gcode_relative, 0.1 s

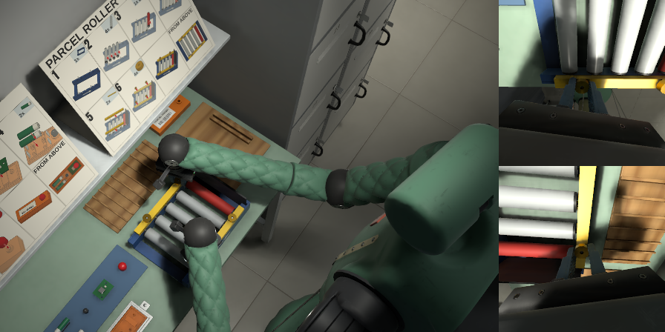R 707 49 83, 1 -1 -100, 92 40 0, 24. L 488 176 80, 0 0 -100, -11 -99 0, 23. Base. Camera 129 505 1742, 25 -35 -90, -75 -66 5

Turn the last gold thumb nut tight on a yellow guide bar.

T1 G91 G1 X0.0 Y0.0 Z0.0 A0.1 B-0.1 C-9.4 S13.8
T2 G91 G1 X-0.3 Y0.4 Z0.0 A-0.1 B-0.2 C-9.3 S14.3
